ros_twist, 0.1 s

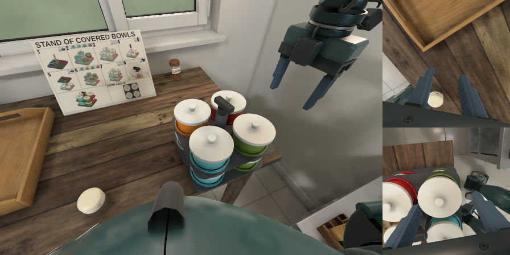R 373 -262 283, 0 0 -100, -92 -40 0, 76. L 373 430 247, 0 0 -100, 87 -48 0, 36. Base. Camera 108 -9 487, 67 -7 -74, -11 -99 0

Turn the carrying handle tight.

finished: true
